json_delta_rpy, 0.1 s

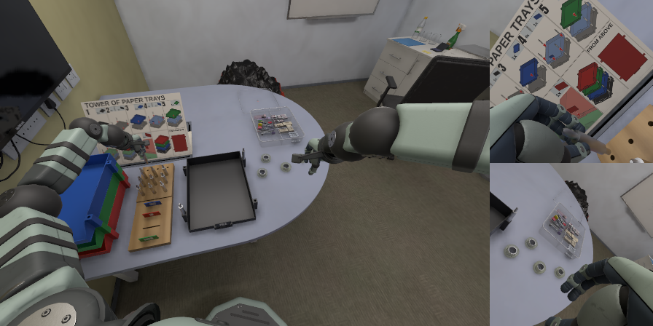R 503 -98 309, 0 -1 -100, 100 10 0, 30, tips 13 18 105, 20 60 105, 5 61 105, -9 34 55. L 586 534 155, 1 0 -100, -89 -45 -1, 4, tips 13 -32 104, 20 -52 105, 5 -46 104, -8 -34 52. Base. Camera 131 17 706, 65 12 -75, 19 -98 0

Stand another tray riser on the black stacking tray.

{"left": {"position": {"x": -3.6, "y": -22.2, "z": 3.9}, "rotation": {"roll": 0.0, "pitch": 0.0, "yaw": -0.8}, "grip": 0.00, "middle": {"middle_x": -0.2, "middle_y": -1.0, "middle_z": 0.4}, "ring": {"ring_x": 0.0, "ring_y": 0.0, "ring_z": -1.5}}}
